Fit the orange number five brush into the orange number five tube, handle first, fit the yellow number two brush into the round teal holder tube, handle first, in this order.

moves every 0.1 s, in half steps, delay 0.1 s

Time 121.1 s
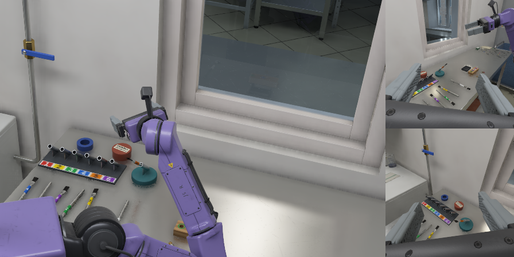C533 R480719593464529589588480543094e533768503 L376725569590507543541518411094e288702473

hold
R501506504496502501500
R500514510492506501500e510482498
R500528520482512503500e520464498
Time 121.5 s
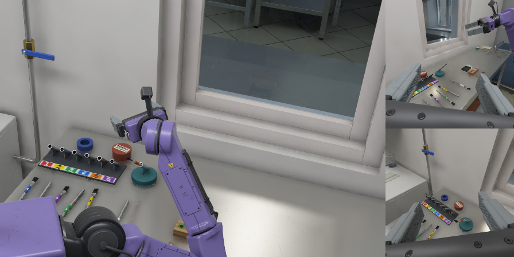C533 R480719593464529589588480543094e533768503 L376725569590507543541518411094e288702473

R497540529475518507500e525448505
R497550537467522508500
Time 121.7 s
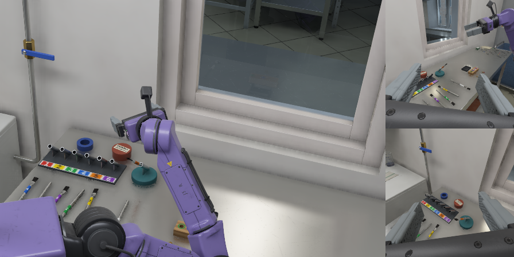C533 R480721594466533588590483541094e534765503 L376725569590507543541518411094e288702473

R496556542463524509500
R498560543463524509500
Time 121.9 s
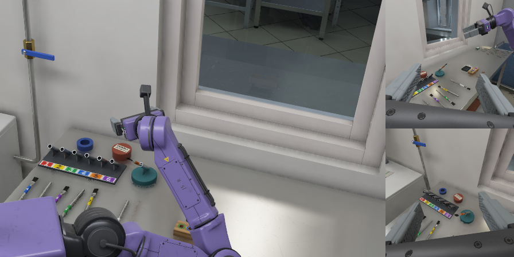C533 R480725597470540587592488537094e536760504 L376725569590507543541518411094e288702473

R498560543463526509497
R498560541463526507500
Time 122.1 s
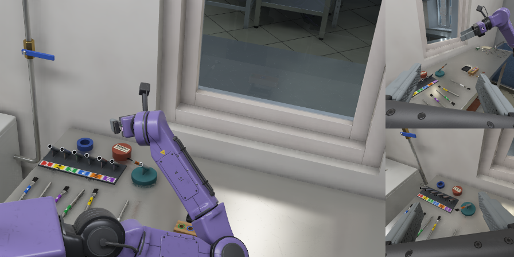C533 R479730601475549584595495531094e538755507 L376725569590507543541518411094e288702473

R498560541463528507487
R495560540463530507500
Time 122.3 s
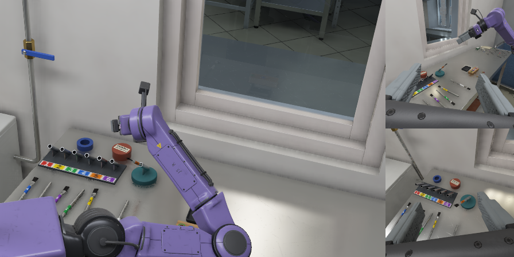C533 R479735605480557580597500524091e539749511 L376725569590507543541518411094e288702473

R498558541466532504487
R498558541468534502500
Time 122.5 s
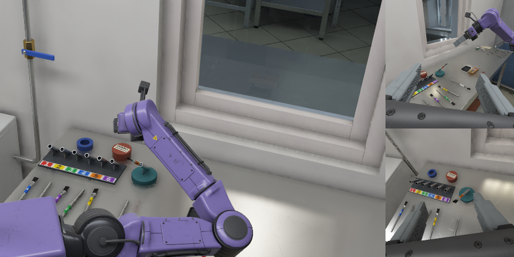C533 R479740608485565574599505515078e539743515 L376725569590507543541518411094e288702473

R498558541468534502488
R497558539468534502500
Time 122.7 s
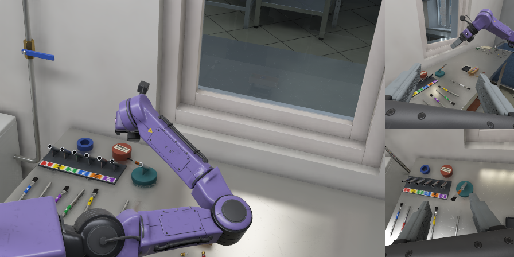C533 R479745612492572569600507505065e539736519 L376725569590507543541518411094e288702473

R497558539470536502490
R498558541470536502500
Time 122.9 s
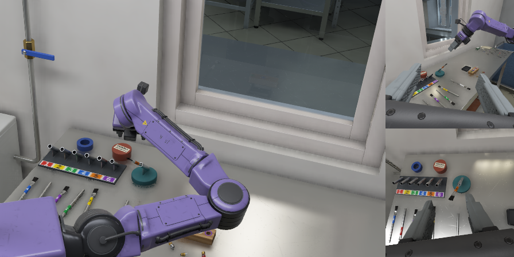C533 R478750615498579562600508494053e537729524 L376725569590507543541518411094e288702473

R498560541470536502497
R500562543472534501500
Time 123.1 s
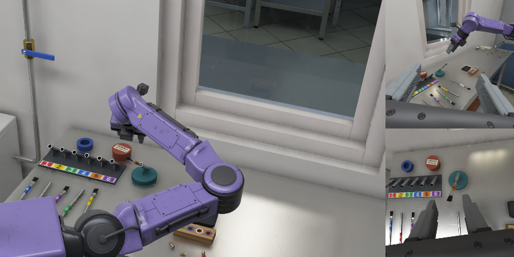C533 R478755619504584554598507483043e534721529 L376725569590507543541518411094e288702473

R500564545473534499500
R502558542477530498500
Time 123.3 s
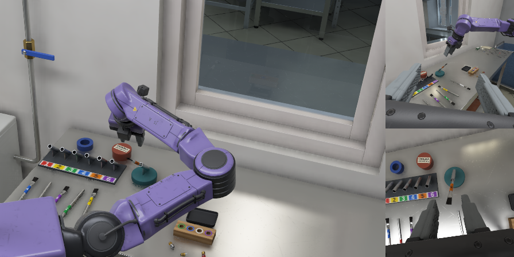C533 R478761622509588546596505472040e529716535 L376725569590507543541518411094e288702473

R500548535484524499500
R500530522490514500500
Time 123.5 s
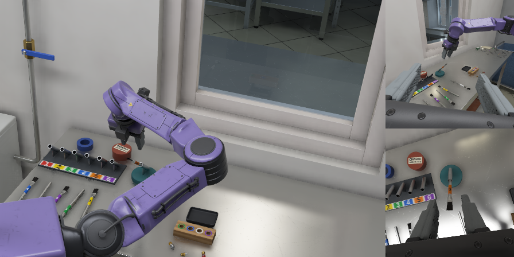C533 R478766626513592538593502462040e524712540 L376725569590507543541518411094e288702473

R500514510496506499500
hold
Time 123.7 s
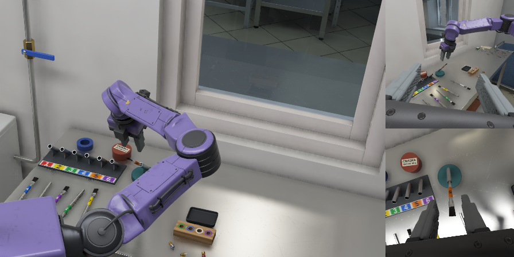C533 R478769629515593533590500457040e520711544 L375725570590507543541518411094e288702473

hold
hold
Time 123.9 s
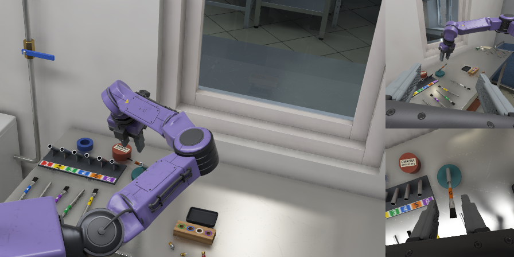C533 R478770629516593533590500457040e520711544 L376725569590507543541518411094e288702473

hold
R503518507500500500496
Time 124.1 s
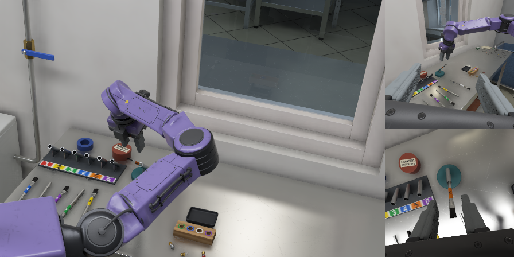C533 R478770629516593533590500457040e520711544 L376725569590507543541518411094e288702473

R507540513500500500489
R513570524
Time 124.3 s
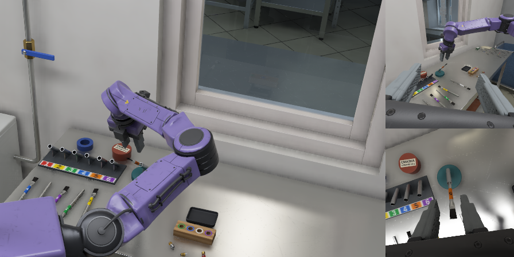C533 R479771630516593533590500457029e520711544 L376725569590507543541518411094e288702473

R514586532
R516586532
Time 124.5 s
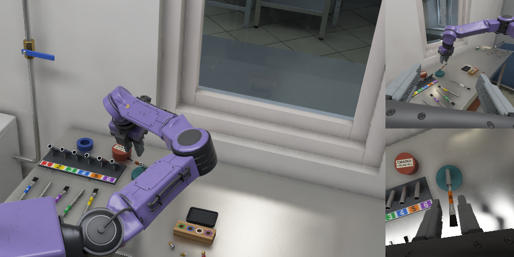C533 R480777632516593533590499457029e519712546 L376725569590507543541518411094e288702473

R513572524
R507548515
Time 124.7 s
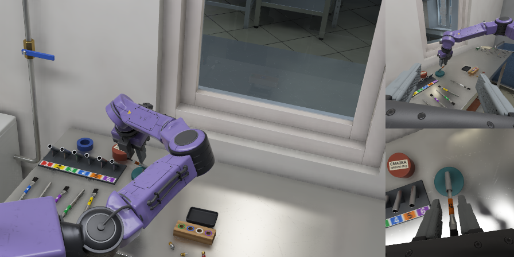C533 R481785635516593532590499457029e517715548 L376725570590507543541518411094e288702473

R504526509502500502497
R503512504502500502497
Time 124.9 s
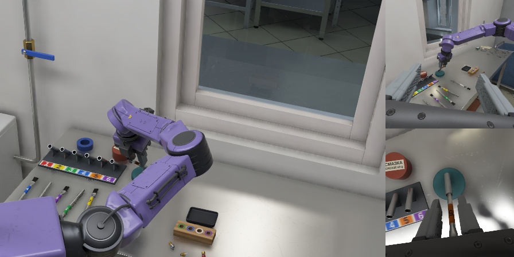C533 R482789636516593532590499457029e516716549 L376725570590507543541518411094e288702473

hold
R502502500500500500500
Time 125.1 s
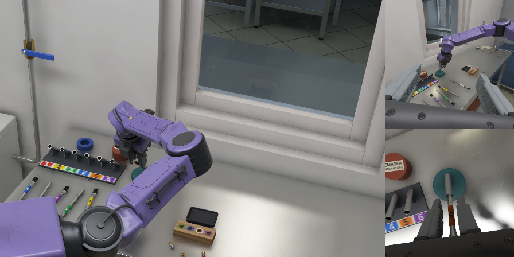C533 R482790636516593533590500457026e516717549 L376725569590507543541518411094e288702473

R500500500500500500474
hold
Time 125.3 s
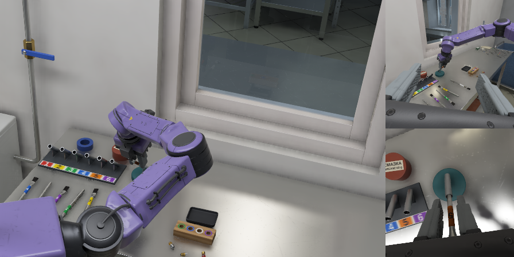C533 R482790636516593533590500457012e516717549 L376725569590507543541518411094e288702473

hold
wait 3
R496488489
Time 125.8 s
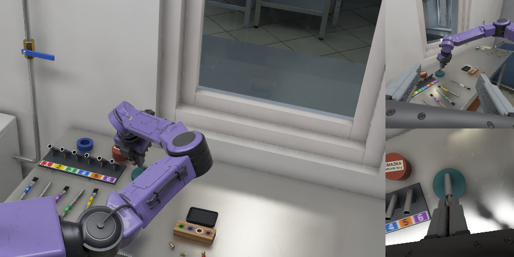C533 R482790636516593533590500457008e516717549 L376725569590507543541518411094e288702473

R490474478
R484460466498500500500
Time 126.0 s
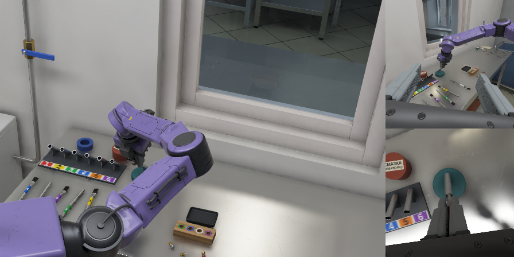C533 R482789636516593533590500457008e517717549 L376725570590507543541518411094e288702473

R480454461
R480450457
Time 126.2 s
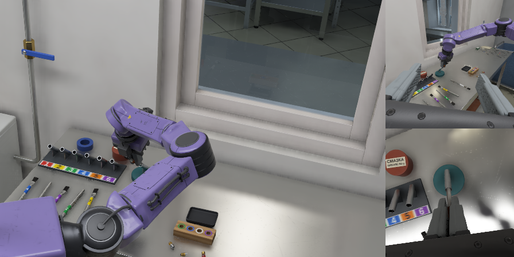C533 R480786633515593533590500457008e518716548 L376725569590507543541518411094e288702473

R480450457
R477450455498500500500
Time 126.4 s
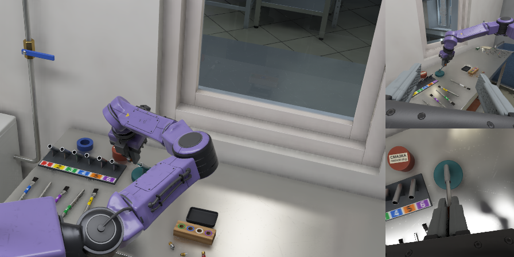C533 R478781629515593533590500457008e519715546 L376725569590507543541518411094e288702473

R474452458
R452460470498496500500
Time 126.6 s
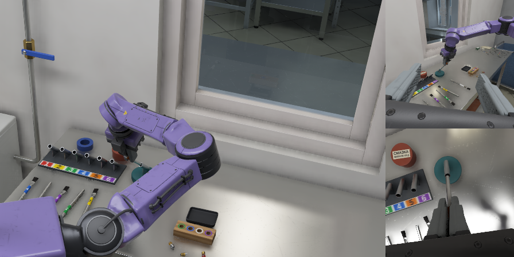C533 R476777625515593533590500457008e521714544 L376725569590507543541518411094e288702473

R424472486498492500500
R397490505498486500500
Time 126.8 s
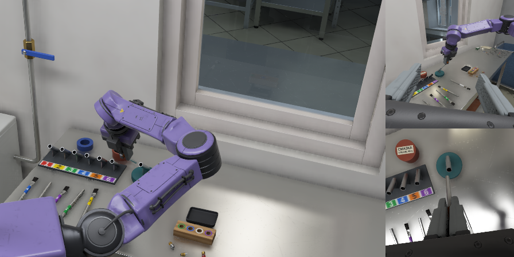C533 R472774623515593532591500458008e521712543 L376725569590507543541518411094e288702473

R382502522498482500500
R382512530500482500500
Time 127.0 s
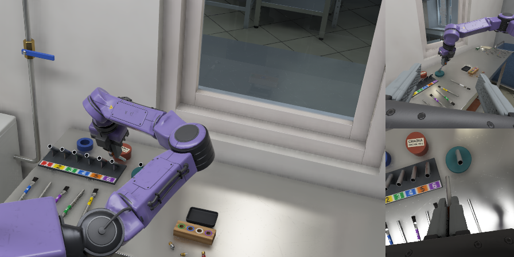C533 R464773623514594532592500461008e517710546 L376725569590507543541518411094e288702473

R391516535500484502500
R423522535500488502500
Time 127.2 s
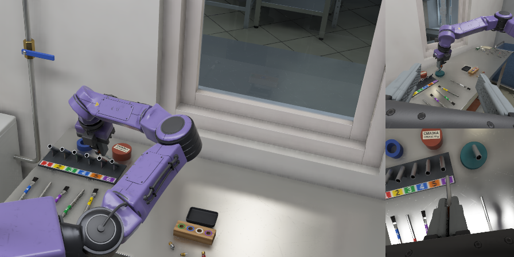C533 R453774626513594532594499466008e510708551 L375725570590507543541518411094e288702473

R458528536
R486530533
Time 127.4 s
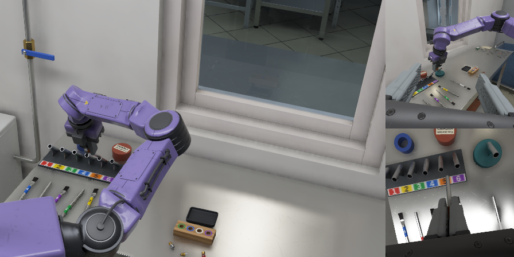C533 R447776629511594533595499469008e503708555 L375725569590507543541518411094e288702473

R501528528502498502500
R505518517
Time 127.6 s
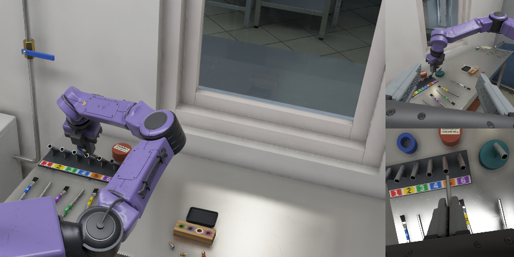C533 R446779632511594533595500470008e500709557 L375725569590507543541518411094e288702473

R504508509
hold
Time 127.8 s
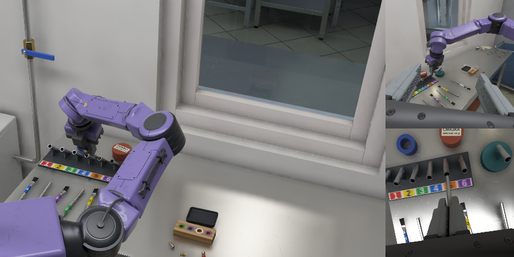C533 R447780633510594533596500470008e500710558 L376725570590507543541518411094e288702473

hold
hold
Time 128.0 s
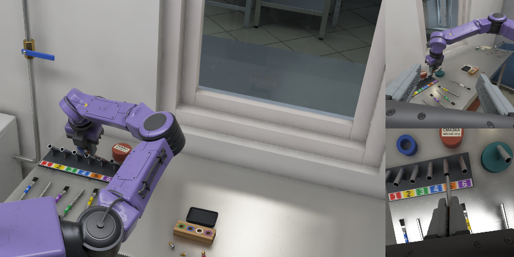C533 R447780634510594534596500470008e500711558 L376725569590507543541518411094e288702473

hold
R501504504
R501508506
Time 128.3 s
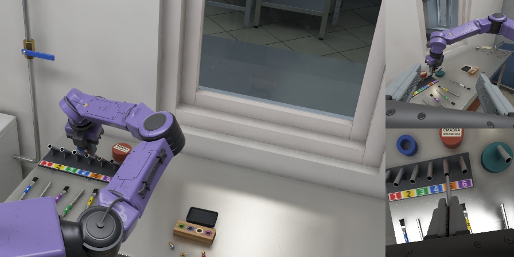C533 R447780634510594534596500471008e500711558 L376725569590507543541518411094e288702473

R502510510
R502512512
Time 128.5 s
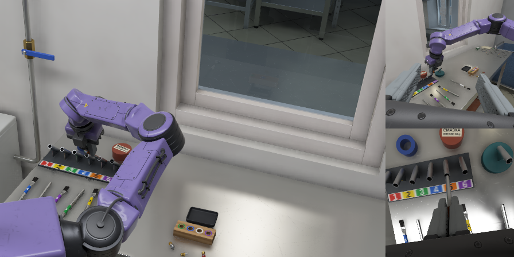C533 R447781634510594534596500471008e499711558 L376725569590507543541518411094e288702473

R505516515
R506522519
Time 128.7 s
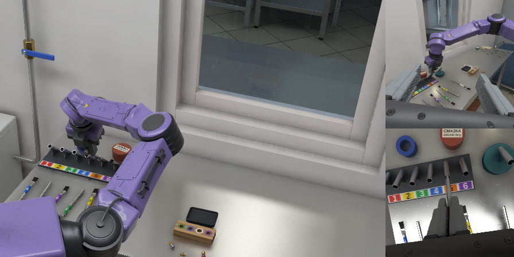C533 R447782636510594534596500471008e499711559 L376725569590507543541518411094e288702473

R509528527
R510532533
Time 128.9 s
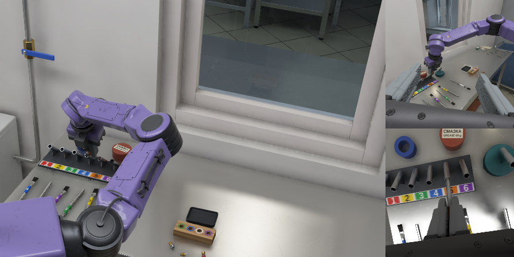C533 R447784637510594533596500470008e498712559 L376725569590507543541518411094e288702473

R511536537
R511536535
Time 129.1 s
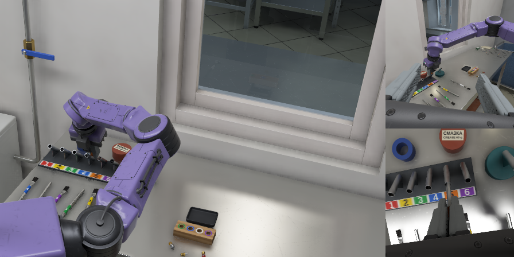C533 R448787640510594533596500470008e497714560 L376725569590507543541518411094e288702473

R509530529
R508522521
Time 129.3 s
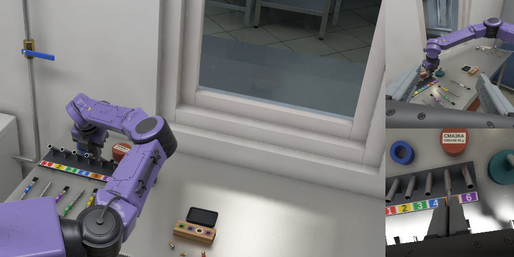C533 R449790643510594533596500470008e495716562 L376725569590507543541518411094e288702473

R504512511
hold
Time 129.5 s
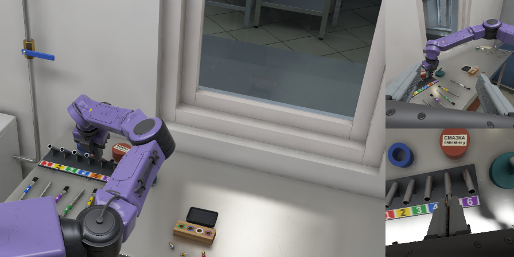C533 R450792645510594533596500471008e494718562 L376725569590507543541518411094e288702473

R500500502
hold
hold
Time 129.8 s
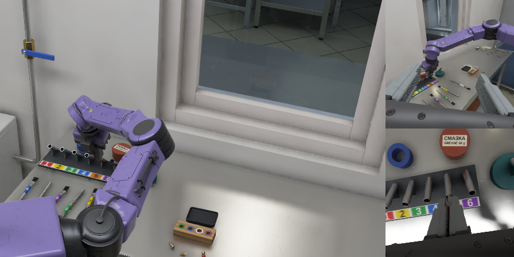C533 R450792645510594534596500471008e494718562 L376725569590507543541518411094e288702473

R500500500500500500524
hold
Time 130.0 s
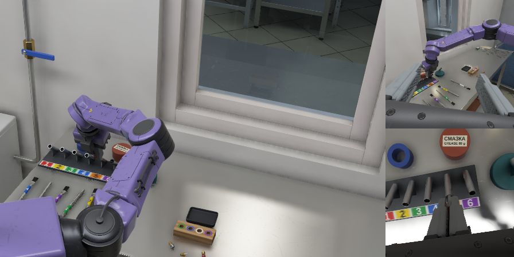C533 R450792645510594534596500470010e494718563 L376725569590507543541518411094e288702473

hold
hold
